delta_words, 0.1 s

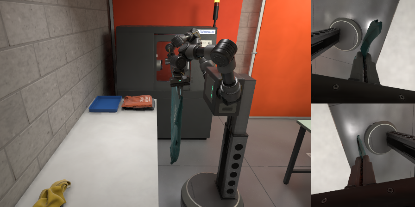R 151 444 1764, 12 99 0, 99 -12 1, 2. L 155 445 1169, 13 99 0, -99 13 0, 4. Base. Camera 934, 0 39 92, 100 -1 0

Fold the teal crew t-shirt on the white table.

R right 3 down 44 near 1 tipright 2 close 2 L right 3 down 43 tipright 2 open 1 B500500500
